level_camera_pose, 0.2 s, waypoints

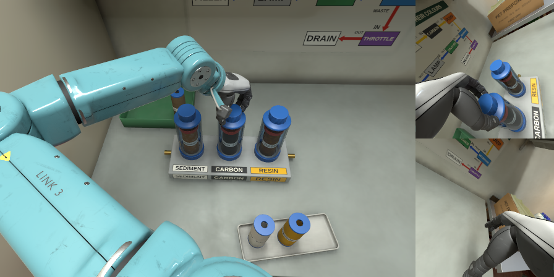R 513 413 138, 0 100 0, 53 0 85, 96, tips 15 -12 123, 21 106 124, 4 106 125. L 48 456 397, -1 100 0, -72 0 -69, 51, tips 15 -14 125, 21 -80 126, 4 -80 125. Base. Camera 671, -2 82 58, 100 2 0
R628603284500600500553500585096t500500500i500500500m500500500 L512614349499600500428500431051t500500500i500500500m500500500 B500500500

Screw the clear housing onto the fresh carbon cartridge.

L512614350500600499492499400051m500501500
